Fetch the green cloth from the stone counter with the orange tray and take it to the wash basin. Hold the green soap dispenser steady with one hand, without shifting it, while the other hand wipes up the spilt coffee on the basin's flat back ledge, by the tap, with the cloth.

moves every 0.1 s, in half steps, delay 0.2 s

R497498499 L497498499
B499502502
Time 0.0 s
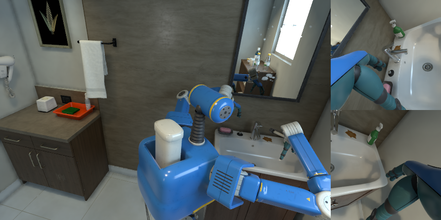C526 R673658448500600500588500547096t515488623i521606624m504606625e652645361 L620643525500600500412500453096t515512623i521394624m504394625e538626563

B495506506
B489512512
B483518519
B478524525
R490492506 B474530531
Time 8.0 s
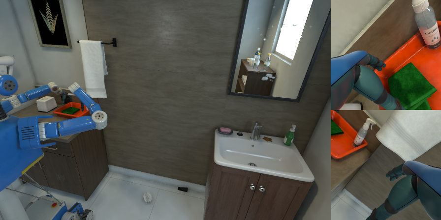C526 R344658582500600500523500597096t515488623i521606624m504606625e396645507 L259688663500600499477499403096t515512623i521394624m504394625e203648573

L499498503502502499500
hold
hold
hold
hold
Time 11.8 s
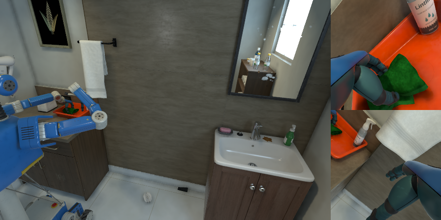C526 R344658581500600500523500597096t515488623i521606624m504606625e396645507 L260708663500600500476501403048t515485624i521423625m505421625e203658572

Lt503467487i499524493m500513497
Rt500505501i500495501m500494500 Lt503471488i500522493m500512497
R497492495503498498500t500512501i500488501m500488500 L498498497i500522493
R498490492506494494500i500486501m500488500 L498496497t504470488i500523493m500511498
R500492491509488491500t500513500i500489500m500488500 L498488497t504469487
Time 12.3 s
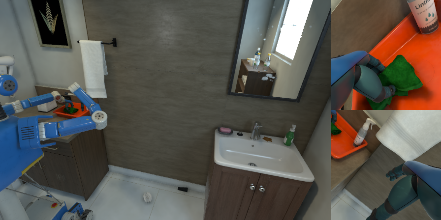C526 R344658581500600500523500597096t515491624i521602625m504603625e396645507 L260708663500600500476500403022t516468622i521433624m505430623e203658572

R501496493511484487500t500511500i500490500m500488500 L498480497t503468486i499524492m500512497
R501496493514478483500t500510501i500494500m500496500 L499462498t503467485i498525491m500513496
R504498491514476481500t500505500m500497500 L499444498
R506498490515474478500t500511500i500494500m500497500 L501422497i498525491
R506498490518474479500t501522497i500487499m500492499 L500412491t504466484m500512496
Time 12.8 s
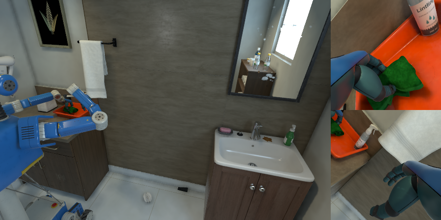C526 R345657580510599510509489599063t515509625i521585626m504587625e398645502 L260703663500600500476500403020t516468623i521434625m505433624e203655573

R504498491518474479500t500503500i500497500m500498500 L502410478i500526490
R504498491516474480500t500491500i500505500 L501418461502502499500t504465484m500512496
R504498491516474480500i500508500 L503430436504502500500e451470491
R506498490518472479500 L503444416506504499500m501512496
R506500490518472479500t500497500 L506452400505504497500
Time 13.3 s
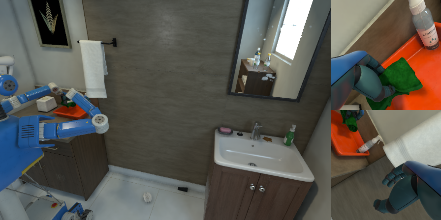C526 R347657579525592529481475595057t515512624i521583625m504584625e402645493 L260682656500600502475502403019t513469623i515435625m504434624e196647572

R506500490517474477500 L509454392505504497500
R507500492518474479500 L508456390503504498500t506464484
R507500492516474480500 L508458390505506497500i504526490
R509500491516474480500 L508458388505506497500m500513495
R509498491518474479500 L508458388506504499500e467480482
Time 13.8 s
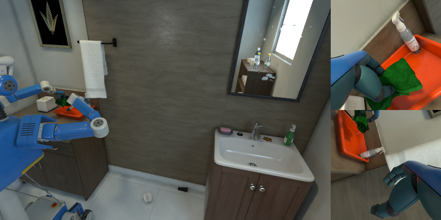C526 R349657578532582547457468584060t515509624i521584625m504584625e405643479 L262672634502600507472507404019t513468623i515435625m504434625e181643566

R509500491518474479500 L509458389504504500500m501513495e472472483
R509500491518474479500e498468444 L509456389505504497500i505527489
R507500492516474480500 L509458392505506497500
R507500492516474480500 L509456392505506497500
R509502491516474480500 L507462402503504498500
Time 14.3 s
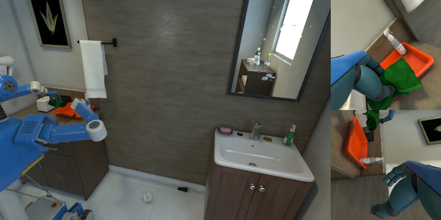C526 R352657577533568566433467567060t515509624i521584625m504584625e405636465 L265662606504599512468513406019t513468623i515434625m504434625e174637561

R511500491518474479500 L508466415503504498500
R510500492518474479500 L504474438503502498500
R510500492516474480500 L503484460502502499500
R507502492514476481500 L500490479
R505502493511480482500
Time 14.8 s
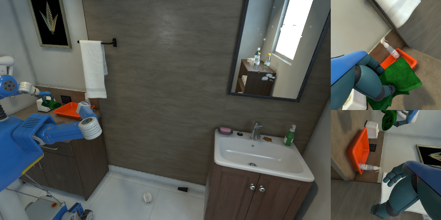C526 R354657576527551582415473545060t515509624i521584625m504584625e402626455 L267655586506599516465517408019t514468623i516434625m504434625e174632561

R506500494509486488500
R504498495507492492500 L500498500502500499500
hold
hold
hold
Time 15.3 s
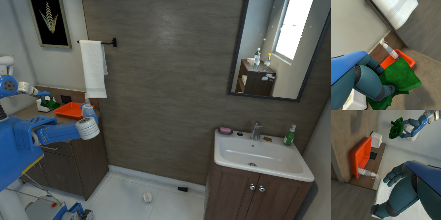C526 R355657576521541589407480531060t515509624i521584625m504584625e402626452 L267654585506599516465517408019t514468623i516434625m504434625e174632561

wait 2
B500498500
B501494499
L499496498503500501500 B502489498
B502485498
Lt505465483 B502480497
